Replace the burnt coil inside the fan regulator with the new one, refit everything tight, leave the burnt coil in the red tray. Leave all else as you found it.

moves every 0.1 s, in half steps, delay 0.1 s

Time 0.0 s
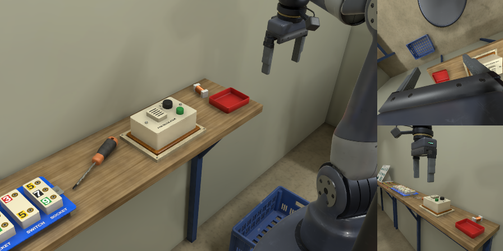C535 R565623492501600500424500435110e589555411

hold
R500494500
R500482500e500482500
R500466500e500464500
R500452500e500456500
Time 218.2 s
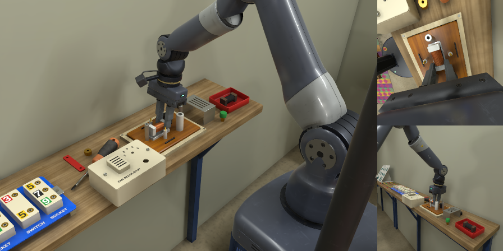C535 R489674494491599489426500567023e537556458

R509510508
R509508508
R509508508505500496500
R509508508508498491500
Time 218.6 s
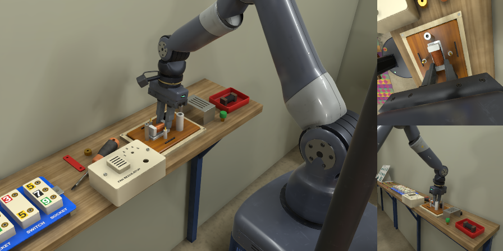C535 R489675494490599489426501567023e537556459

R508508507510498490500
R507510505511500491500
R505510503511500491500
R505510503511498491500
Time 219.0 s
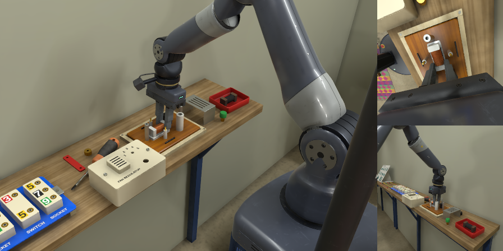C535 R489675494496600494426501568023e536556457

R504512502
R503512500
R503506500502500499500
R503502500500500500512
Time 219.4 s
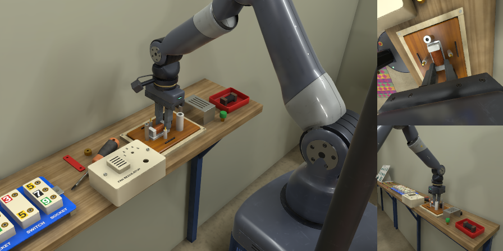C535 R489675494498600497426501567023e535556456

hold
hold
hold
hold
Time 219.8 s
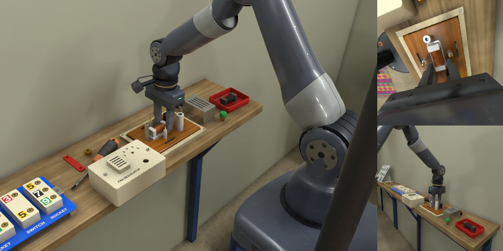C535 R489676494498600496426501567035e535556456

hold
R502478499
R502458499500500500494
R499448498500496500500
R492450493500492500500
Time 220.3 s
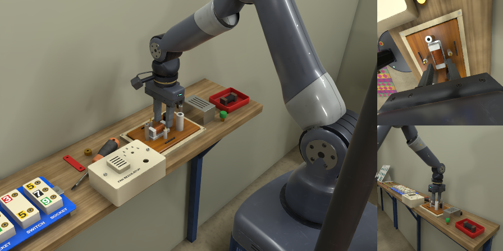C535 R489671494498600497426501567032e537554455

R472458481500476500500
R450470465502460499500
R430482453503444500500
R418490447503432500500
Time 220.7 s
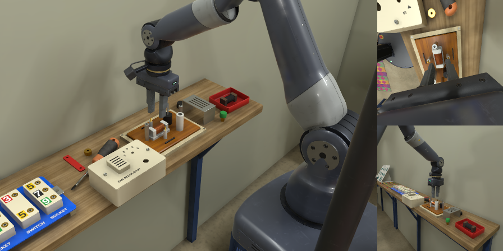C535 R485663491499600497418501557029e536552450

R413502444503428500500
R413514444501430502500
R414524445500430500500
R418528447501432502500
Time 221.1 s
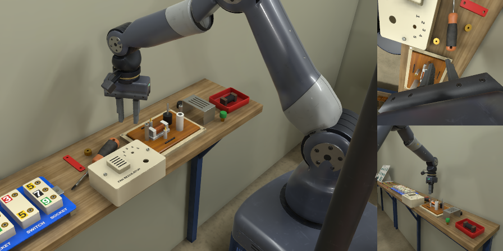C535 R464663479500600498400500504029e526557446

R417530446501432502500
R417528446501432502500
R423530451501436502500
R430532456501442504500
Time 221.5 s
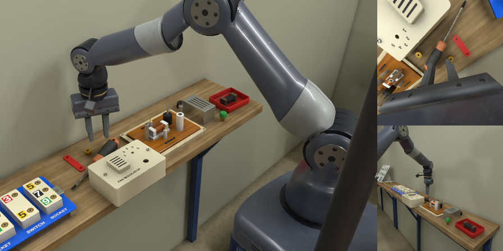C535 R446669467501600499411501455029e513567442

R448530467500458503500
R468522479501472502500
R483514488501484502500
R492506493500494503500
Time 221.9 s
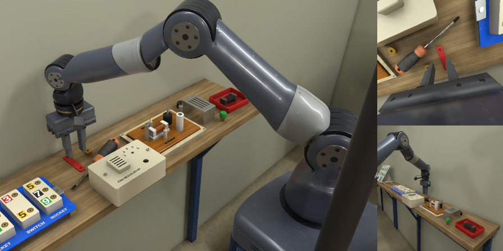C535 R433676460501600500431501428029e505577439

R498502497498498501500
hold
R503500500
hold
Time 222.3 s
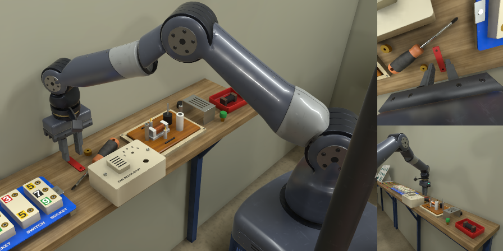C535 R432677459500600500433500426029e504579438

hold
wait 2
R501514502
R501528502
R503530500500498500500
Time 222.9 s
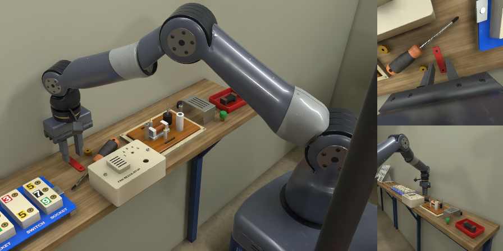C535 R432680459500600500433500426029e504579439

R502518499
R502510499
hold
R503498500
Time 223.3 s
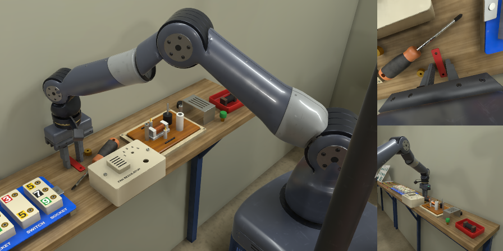C535 R432684459500600500434500425029e502582439

R503498500501500502471
hold
hold
hold
hold
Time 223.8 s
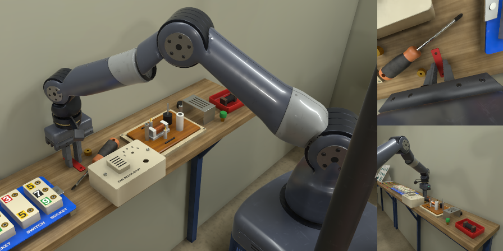C535 R432684459500600500434500425017e502582439

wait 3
R503480500
R503460500
R507444502
R514442505
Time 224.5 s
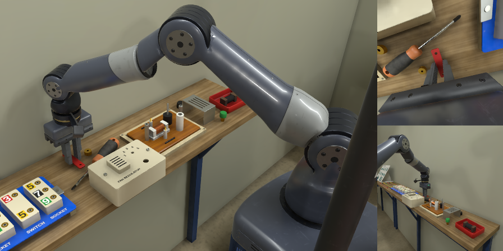C535 R432680459500600500434500425017e504579439

R534448517
R555460531
R576468545
R587474549
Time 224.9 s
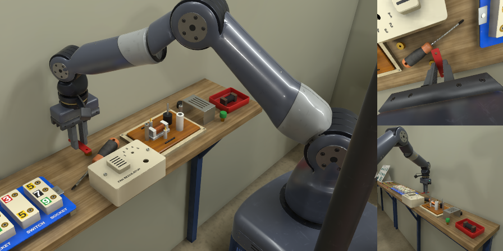C535 R436670462499600500434500425017e510570439

R589478549
R591480551
R591480551
R592478552
